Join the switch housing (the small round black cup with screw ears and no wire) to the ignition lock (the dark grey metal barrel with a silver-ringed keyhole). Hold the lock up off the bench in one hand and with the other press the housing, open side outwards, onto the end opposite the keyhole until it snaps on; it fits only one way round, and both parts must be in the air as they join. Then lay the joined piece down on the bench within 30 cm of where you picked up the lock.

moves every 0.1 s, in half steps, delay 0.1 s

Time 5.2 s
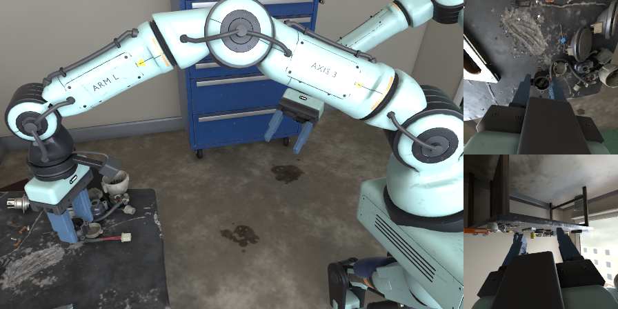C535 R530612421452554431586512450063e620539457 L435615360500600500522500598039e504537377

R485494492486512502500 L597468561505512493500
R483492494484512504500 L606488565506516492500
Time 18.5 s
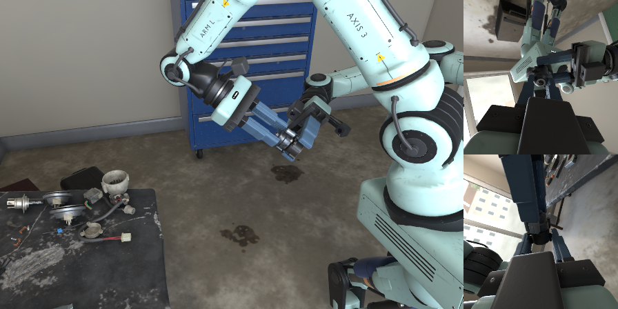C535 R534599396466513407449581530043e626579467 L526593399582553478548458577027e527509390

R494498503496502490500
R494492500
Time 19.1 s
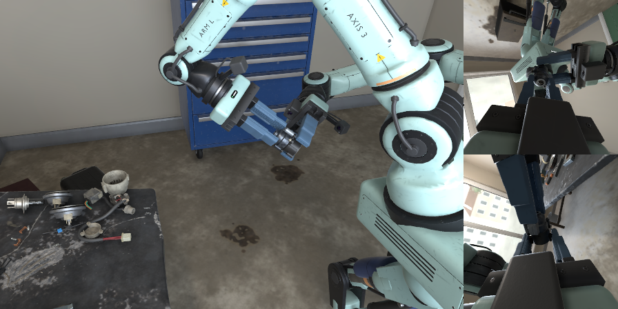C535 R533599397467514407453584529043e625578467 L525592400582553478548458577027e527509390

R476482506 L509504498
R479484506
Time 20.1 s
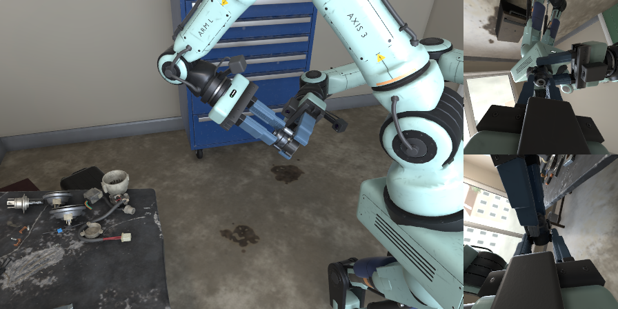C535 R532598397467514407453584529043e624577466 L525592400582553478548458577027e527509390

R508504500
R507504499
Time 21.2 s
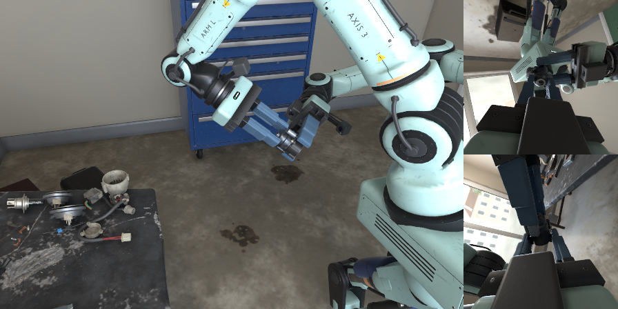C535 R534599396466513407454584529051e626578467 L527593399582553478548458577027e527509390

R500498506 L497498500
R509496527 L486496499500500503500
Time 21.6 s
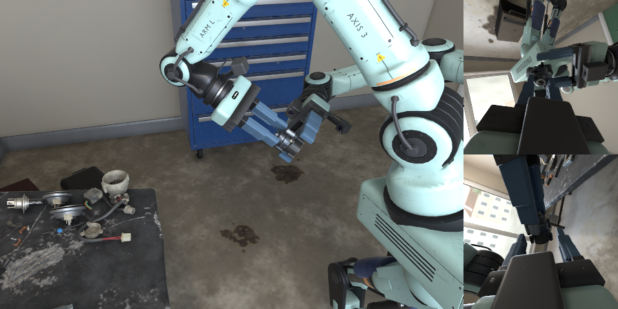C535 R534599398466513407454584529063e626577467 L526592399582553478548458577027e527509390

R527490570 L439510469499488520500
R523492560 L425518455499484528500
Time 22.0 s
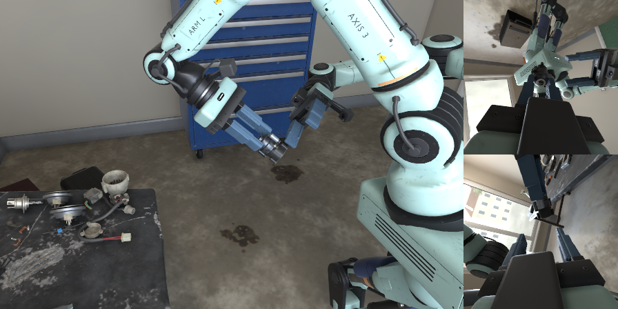C535 R538597409466513407454584529063e632576470 L516594395577561483547464581027e526510388

L406528440497478538500
L405528438497478538500
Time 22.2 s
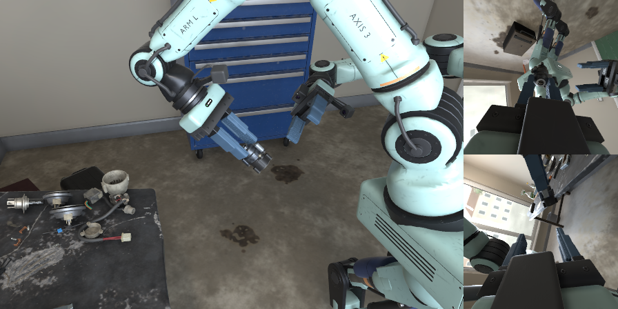C535 R539597412466513407454584529063e633576470 L508596390571569488545469584027e525510387

L403528437497478538500
R500500500 L405528435497478538500
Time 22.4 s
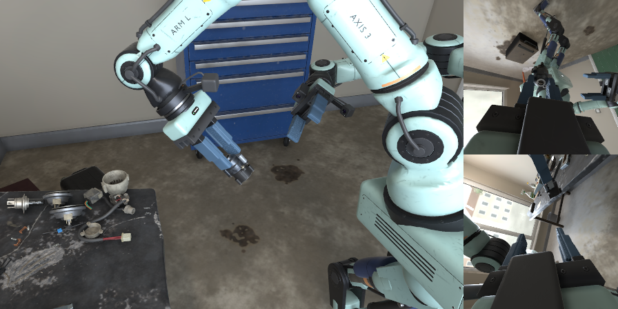C535 R540597413466513407454584529063e633576470 L500598385563577492542475587027e524511385

L403528437497478538500
L403526437497478538500
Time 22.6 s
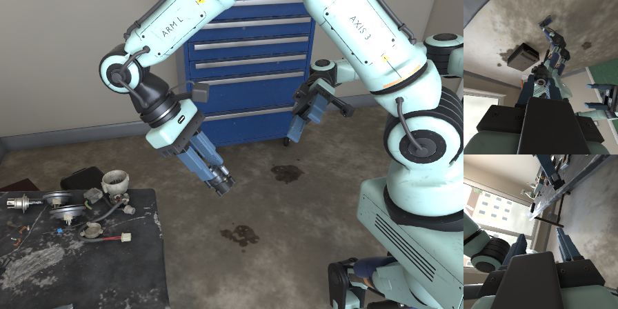C535 R540597413466513407454584529063e633576470 L492601379555583495539480590027e523512384

L403526437497478538500
L403526437497478538500
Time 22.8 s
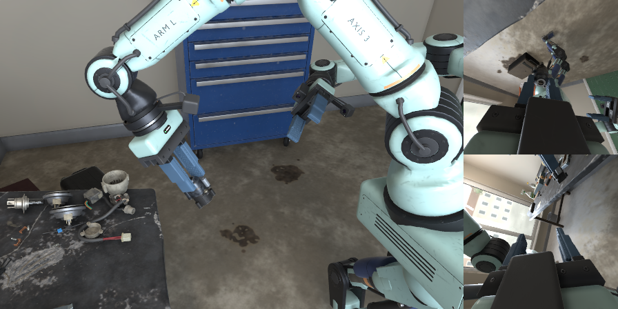C535 R540597413466513407454584529063e633576470 L483603374545589498535485593027e521513383

L403526437497476538500
L402526435497476538500
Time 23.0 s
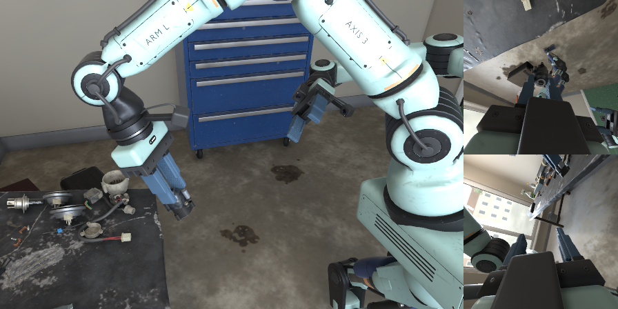C535 R540597413466513407454584529063e633576470 L475606368535594499530489595027e519515381

L402524435497478538500
L403526437497478538500
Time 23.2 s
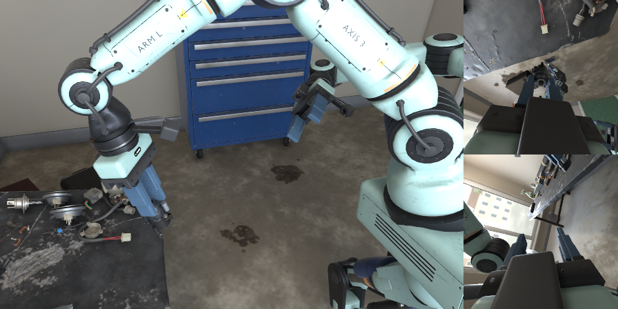C535 R540597413466513407454584529063e633576470 L466608363525597501524493597027e517517380

L410530441499480537500
L435544456499484528500
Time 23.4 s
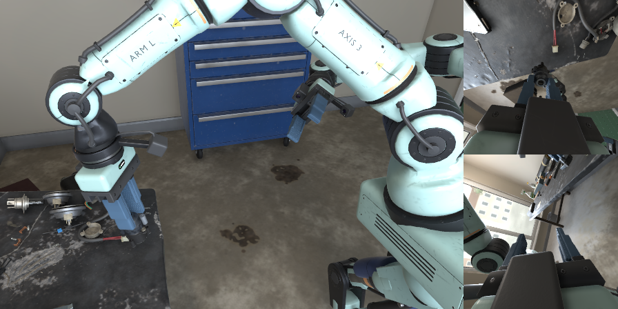C535 R540597413466513407454584529063e633576470 L458610357514599501518496598027e514520378

L460558474499490517500
L482558489
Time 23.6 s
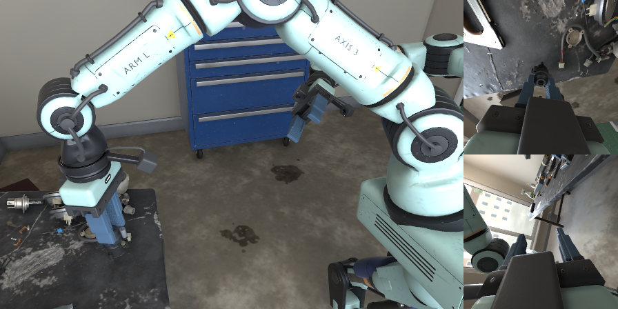C535 R540597413466513407454584529063e633576470 L451613352504600501513498599027e512522376

L494546497
L499526501
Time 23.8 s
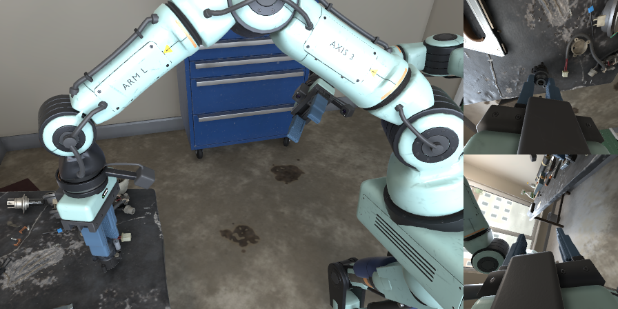C535 R540597413466513407454584529063e633576470 L449619351501600501511499599027e510525376

hold
hold
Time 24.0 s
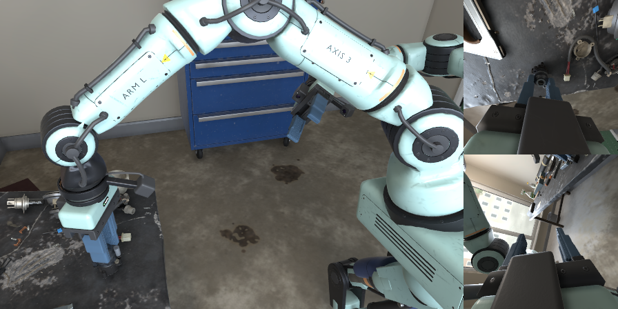C535 R539597413466513407454584529063e633576470 L449622351501600501511499599027e509527375

hold
hold
L501502501500500500518
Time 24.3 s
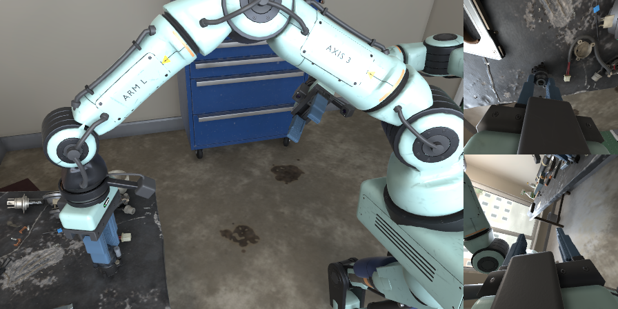C535 R540597413466513407454584529063e633576470 L449622351501600501511499599027e509527375

hold
hold
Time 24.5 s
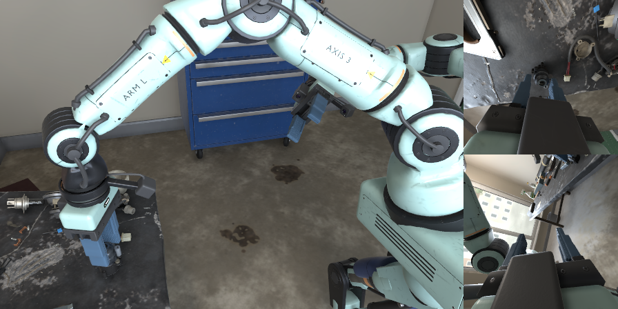C535 R540597413466513407454584529063e633576470 L449622351500600501511499599046e509527376

hold
hold
hold
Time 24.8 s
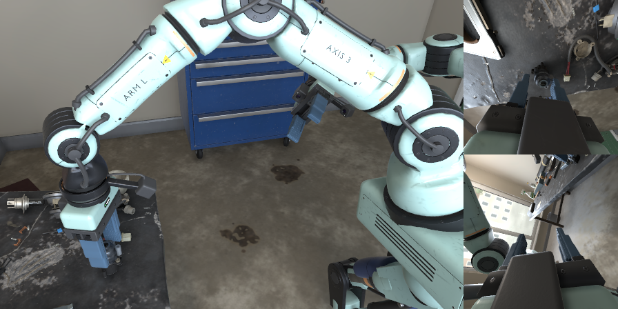C535 R540597413466513407454584529063e633576470 L449622351500600501511499599045e509527376

L500496500
L500476500
L499452499
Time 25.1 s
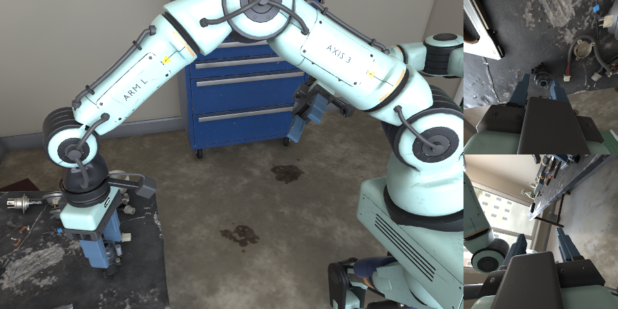C535 R540597413466513407454584529063e633576470 L449622351500600501511499599045e509527376

L500424500
L500408500
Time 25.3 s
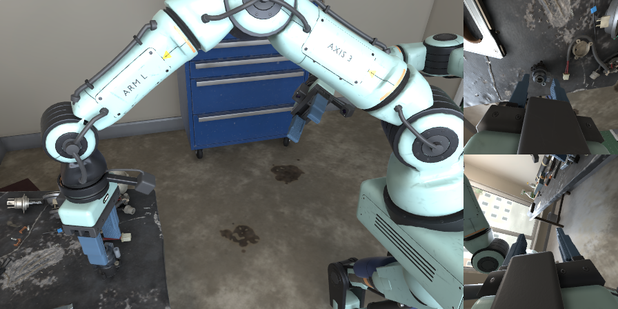C535 R539597413466513407454584529063e633576470 L449619351501600501511499599045e510525376

L500410500
L499424499
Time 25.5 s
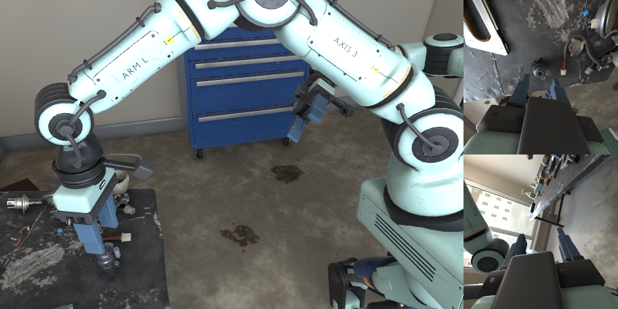C535 R540597413466513407454584529063e633576470 L449611351500600501511499599045e512522376

L500452500
hold
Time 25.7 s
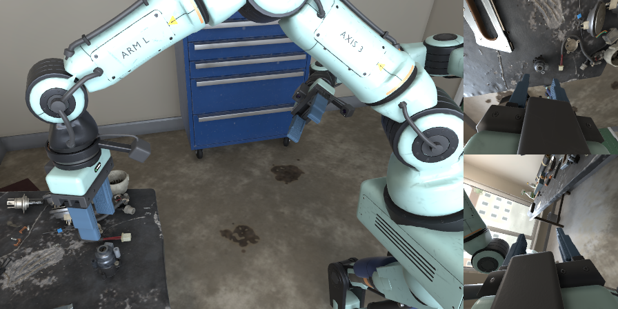C535 R540597413466513407454584529063e633576470 L449604351500600501511499599045e514519375

hold
hold
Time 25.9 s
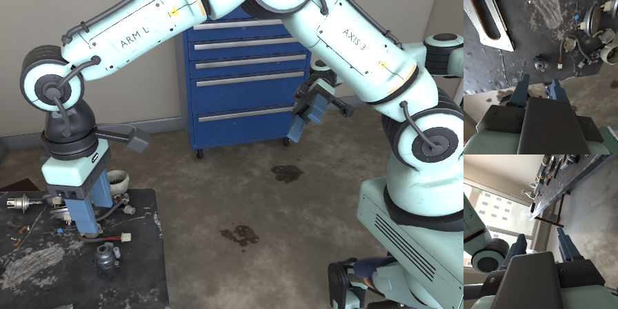C535 R540597413466513407454584529063e633576470 L449601351500600501511499599045e515518375

L499500499
hold
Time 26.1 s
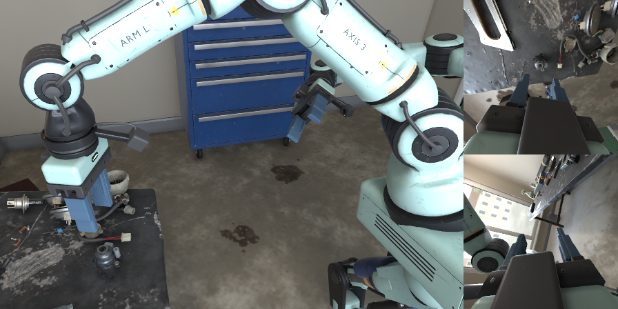C535 R540597413466513407454584529063e633576470 L449601351500600501511499599045e515518375

hold
hold
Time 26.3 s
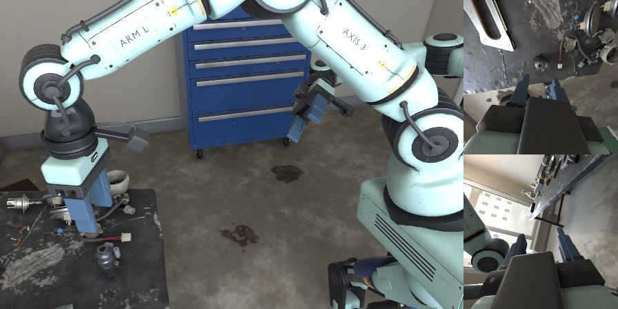C535 R540597413466513407454584529063e633576470 L449601351501600501511499599045e515518375

hold
hold
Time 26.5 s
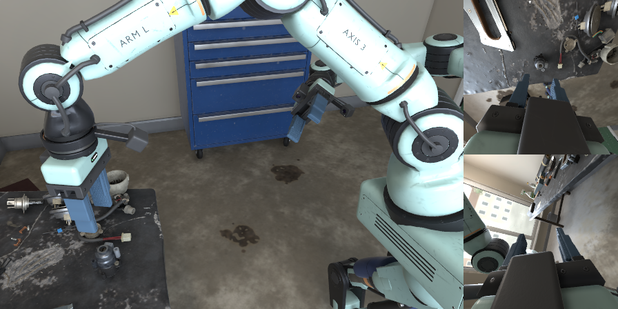C535 R540597413466513407454584529063e633576470 L449601351501600501511499599045e515518375

hold
hold
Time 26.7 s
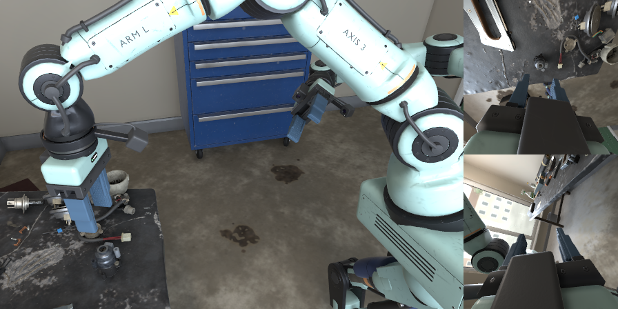C535 R540597413466513407454584529063e633576470 L449601351501600501511499599045e515518375

done
